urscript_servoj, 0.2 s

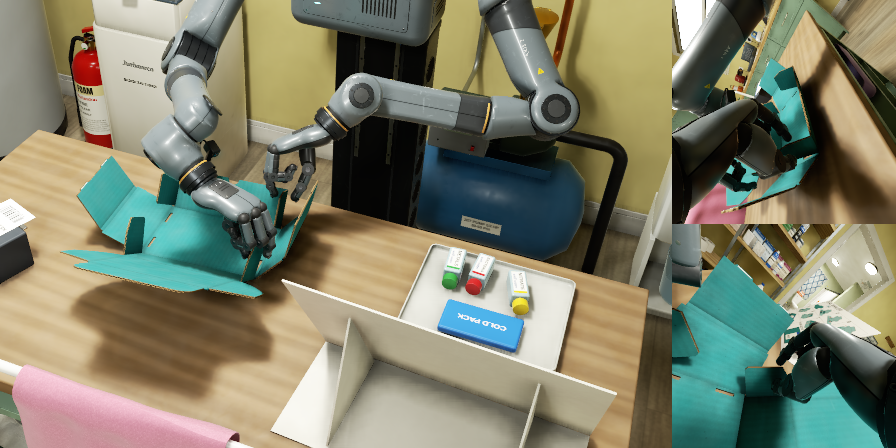R joints 35 20 -26 86 72 -63 -52, 621 12 80, 17 31 -93, 14 93 34, 10, tips 17 28 123, 25 65 125, 6 44 75, -13 40 67. L joints 23 45 -59 131 13 -54 4, 460 -4 83, 45 3 -89, -31 94 -13, 11, tips 17 -27 124, 25 -65 125, 6 -44 75, -13 -40 67. Torso joints 653. Base. Camera 1552 480 1001, -73 -26 -64, -36 93 3
servoj([0.6102, 0.3562, -0.4563, 1.5018, 1.2624, -1.0938, -0.9039]) # right
rq_move(228) # right
set_thumb([0.017, 0.028, 0.123]) # right
set_index([0.025, 0.065, 0.125]) # right
set_middle([0.006, 0.044, 0.075]) # right
set_ring([-0.013, 0.040, 0.067]) # right
servoj([0.3948, 0.7861, -1.0299, 2.2807, 0.2254, -0.9478, 0.0722]) # left
rq_move(227) # left
set_thumb([0.017, -0.027, 0.124]) # left
set_index([0.025, -0.065, 0.125]) # left
set_middle([0.006, -0.044, 0.075]) # left
set_ring([-0.013, -0.040, 0.067]) # left
set_torso([0.653])
set_base([0.000, 0.000, 0.0000])

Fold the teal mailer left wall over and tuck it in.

servoj([0.6068, 0.3530, -0.4593, 1.4922, 1.2623, -1.0863, -0.9152]) # right
rq_move(227) # right
set_thumb([0.017, 0.027, 0.123]) # right
set_index([0.026, 0.065, 0.125]) # right
set_middle([0.006, 0.044, 0.074]) # right
servoj([0.3863, 0.7833, -1.0344, 2.2704, 0.2137, -0.9348, 0.0710]) # left
set_index([0.025, -0.066, 0.125]) # left
set_middle([0.006, -0.044, 0.074]) # left
